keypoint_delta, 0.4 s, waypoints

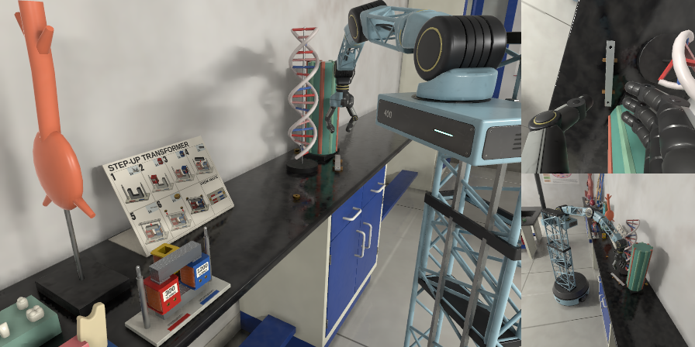R 384 397 1748, 0 100 0, -98 0 21, 51, tips 0 -39 176, 30 37 178, 0 36 178, -30 37 178. Base. Camera 594, -1 34 94, 100 2 0

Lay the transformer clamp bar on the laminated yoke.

R496633501505500500496500499t500499500i500500500m500500500r500500500
